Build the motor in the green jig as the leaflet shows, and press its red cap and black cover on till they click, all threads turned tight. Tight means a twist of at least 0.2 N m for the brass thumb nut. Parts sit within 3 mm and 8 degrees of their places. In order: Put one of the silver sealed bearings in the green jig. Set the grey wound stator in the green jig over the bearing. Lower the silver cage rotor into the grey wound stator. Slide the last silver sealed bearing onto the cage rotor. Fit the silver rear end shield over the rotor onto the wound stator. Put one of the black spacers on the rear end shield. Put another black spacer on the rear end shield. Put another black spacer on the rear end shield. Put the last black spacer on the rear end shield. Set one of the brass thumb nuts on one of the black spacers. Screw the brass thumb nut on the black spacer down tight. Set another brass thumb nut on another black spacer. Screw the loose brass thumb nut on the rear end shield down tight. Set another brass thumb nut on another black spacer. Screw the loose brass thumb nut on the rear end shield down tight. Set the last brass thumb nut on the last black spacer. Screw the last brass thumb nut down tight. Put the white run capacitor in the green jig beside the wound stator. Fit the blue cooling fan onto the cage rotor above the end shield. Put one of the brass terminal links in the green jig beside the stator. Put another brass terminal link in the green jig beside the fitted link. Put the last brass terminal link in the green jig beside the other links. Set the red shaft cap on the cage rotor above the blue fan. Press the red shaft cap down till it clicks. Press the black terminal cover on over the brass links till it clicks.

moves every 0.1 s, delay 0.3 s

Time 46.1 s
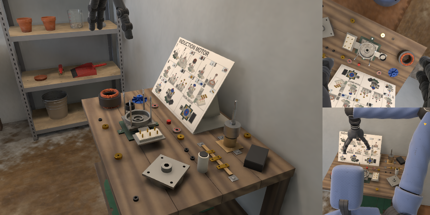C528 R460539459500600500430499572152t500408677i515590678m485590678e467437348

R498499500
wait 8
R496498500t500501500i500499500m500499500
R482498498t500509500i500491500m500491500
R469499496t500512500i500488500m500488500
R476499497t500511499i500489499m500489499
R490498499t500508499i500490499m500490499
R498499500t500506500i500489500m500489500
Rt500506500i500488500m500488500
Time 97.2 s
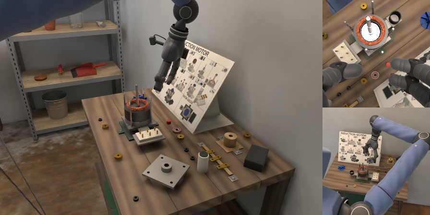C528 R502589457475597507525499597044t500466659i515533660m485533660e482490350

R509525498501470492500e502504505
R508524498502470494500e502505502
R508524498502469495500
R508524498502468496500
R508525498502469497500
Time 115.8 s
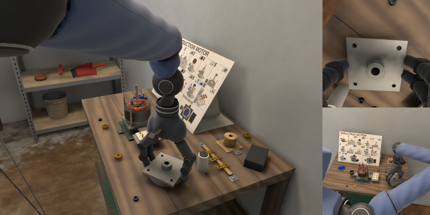C528 R504622393500600500415500553097t500438677i515558678m485558678e466498300

R484452540500510500500e504475526
R483457544500511500500e504473532
R481462548500512501500e501463540
R480466551500513501500e501465543
R479470553500514500500e504476543
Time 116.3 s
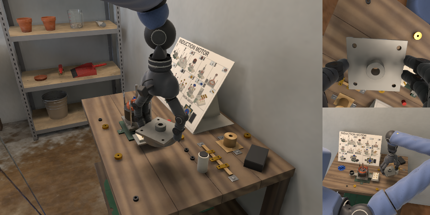C528 R499596407501600500423500564097t500438677i515558678m485558678e465483308

R478475553500514500500e505481543
R478479554500514500500e499473548
R478483554500514500500e499477548
R480489549501512500500e503490542
R484496541501510500500e506499533
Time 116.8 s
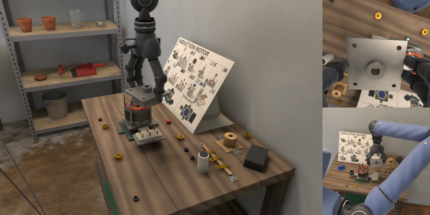C528 R488579435500600499442501582097t500438677i515558678m485558678e466466332

R489502525501507500500e507505521
R494504513e506507509
R497502505501501500500e504505503
Re502503500
hold
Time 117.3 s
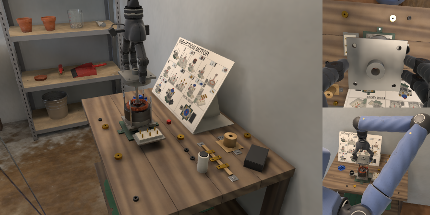C528 R478575458500600499461501592097t500438677i515558678m485558678e467459355

hold
R498499501
R498501501
R498503501
R498503501
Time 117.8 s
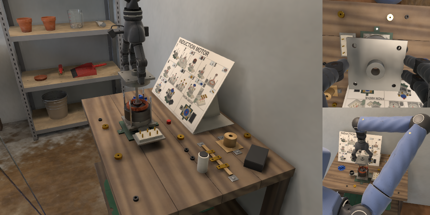C528 R478577460500600500462500592097t500438677i515558678m485558678e468459356

R498503500
R498503500
R498503501
R499503501
R499503501
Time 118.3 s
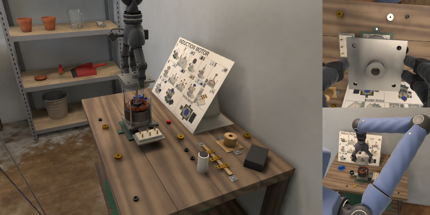C528 R478579460500600500462500592097t500438677i515558678m485558678e469461356

R498503501
R498503500
R499503500
R499503501
R498503501e501502502
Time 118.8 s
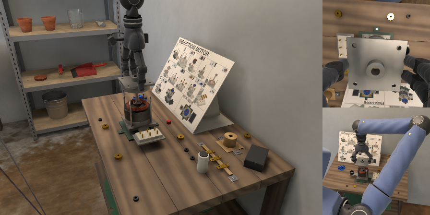C528 R478582460500600500462500592097t500438677i515558678m485558678e470463356

R498503500
R498503500
R499503500
R499503501
R499502501
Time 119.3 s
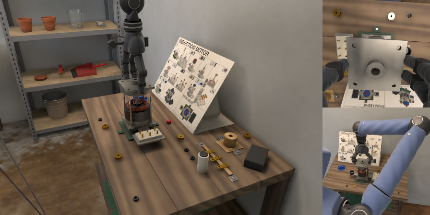C528 R478585460500600500462500592097t500438677i515558678m485558678e470464357

R499502501
R499503501
R498503501
R498503501
R498503501
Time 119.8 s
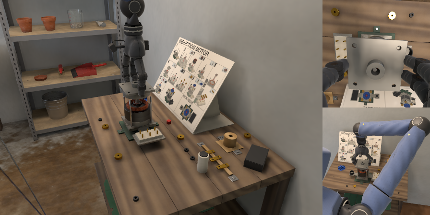C528 R478588460500600500462500592097t500438677i515558678m485558678e472466357

R498503500
R498503500
R498503501
R499503501
R499504501
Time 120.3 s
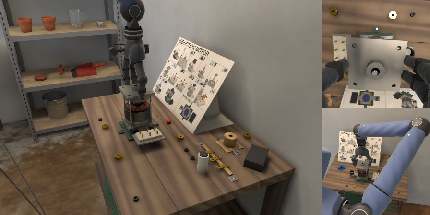C528 R478591459500600500462500592097t500438677i515558678m485558678e473467358

R498503501
R498503501e501502502
R498503501
R498503501
R498504501
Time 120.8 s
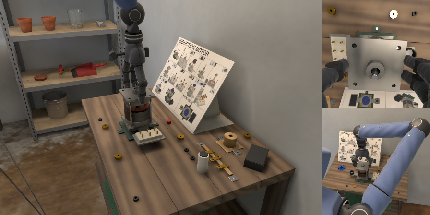C528 R478594460500600500462500592097t500438677i515558678m485558678e474469358

R498504501
R498504501
R498504501
R498504501
R498504501
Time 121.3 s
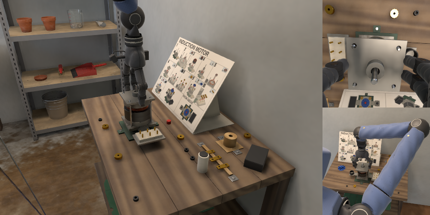C528 R478597460500600500462500592097t500438677i515558678m485558678e474470359

R498504501
R498504501
R498504501
R498502501
R498500501
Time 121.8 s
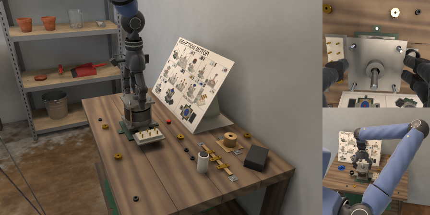C528 R478600460500600500462500592097t500438677i515558678m485558678e476472359

R498498501
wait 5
Rt500521499i500485499m500483499
Rt500504500i500497500m500497500
Rt500499500i500501500m500501500
R498497501t500498500i500503500m500503500
R499494500t500498500i500504500m500504500
R499490500t500496500i500506500m500506500
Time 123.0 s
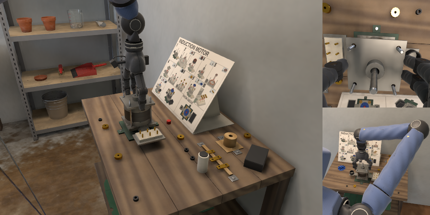C528 R478601460500600500462500592100t500436676i515558678m485559678e476473359

R499488500t500493500i500509500m500509500
R499489501t500495500
R499493501
hold
hold
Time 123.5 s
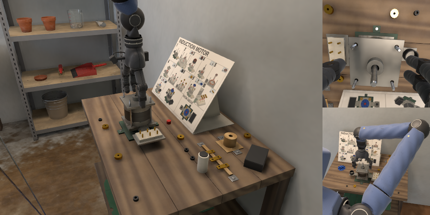C528 R478597460500600500462500592115t500430677i515567678m485567678e475472359

hold
R499491501t500507500i500497500m500496500
R498483501t500515500i500489500m500488500
R493474503500497500500i500489500m500488500e491485499
R487468505499494500500t500507500i500489500m500488500
R476469511500488500500t500503500i500489500m500488500
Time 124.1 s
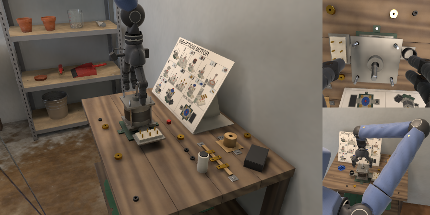C528 R478594460500600500462500592112t500432677i515568678m485567678e474470358

R465476516500481500500t500502500i500489500m500488498
R455490519500475500500t500505500i500488495m500488492
R451504521500473500500t500508500i500488489m500488486e497493526
R453519521500474501500t500510496i500487483m500488485e502501531
R458531519500477501500t500512490i500489487m500489490e508511533
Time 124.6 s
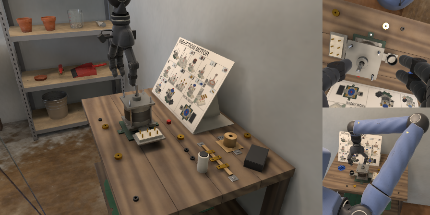C528 R465580465501600500441500581082t500444677i515549678m485547677e468460360

R465542515500481501500t500512485i500490492m500489495e512521533
R472548511500485501500t500512486i500490498m500491499e515527531
R479552507500489501500t500509491i500494499e517532528
R486551505501493501500t500507497i500496500e516534524
R491545504501496500500t500505500m500499500
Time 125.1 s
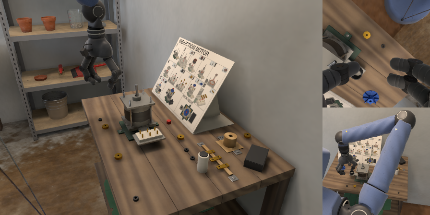C528 R443596474501600499412501548045t500462664i515530660m485528660e470462379

R495536501t500504500
R497524501t500501501
R498514500t500503500
R499506500
hold
